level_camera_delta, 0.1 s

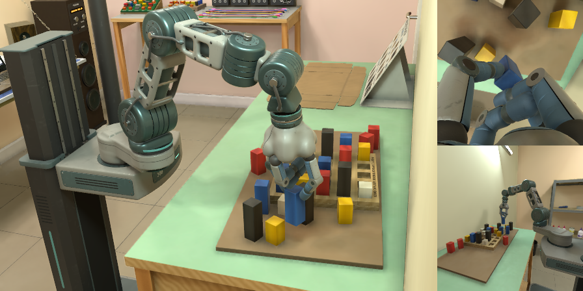R 123 533 913, 11 99 9, 68 -1 -73, 28, tips 0 -24 158, -16 0 128, 0 22 158, 22 0 96. Base. Camera 1536, -3 42 91, 100 7 0

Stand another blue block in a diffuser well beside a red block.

R523461531500512501485t500504498i497500497m500493497r501500502 B500500500
